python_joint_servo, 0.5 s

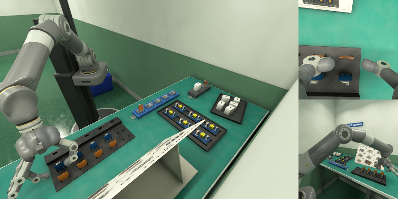R joints 82 45 -3 68 3 57 29, 203 -757 71, 23 -30 -93, -74 -67 3, 47, tips 0 -36 158, 30 125 157, 0 34 161, -30 125 157. Torso joints 619. Base. Camera 530 -987 564, 0 80 -61, 100 0 0
arm.servo_j([1.424, 0.792, -0.055, 1.192, 0.056, 0.991, 0.504])
arm.gripper.move(0.047)
arm.move_thumb(0.000, -0.036, 0.158)
arm.move_index(0.030, 0.125, 0.157)
arm.move_middle(0.000, 0.034, 0.161)
arm.move_ring(-0.030, 0.125, 0.157)
torso.move(0.619)
base.move(0.000, 0.000, 0.000)

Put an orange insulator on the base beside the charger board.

arm.servo_j([1.423, 0.799, -0.052, 1.213, 0.072, 0.951, 0.510])
arm.move_thumb(0.000, -0.037, 0.158)
arm.move_index(0.030, 0.124, 0.157)
arm.move_ring(-0.030, 0.124, 0.157)
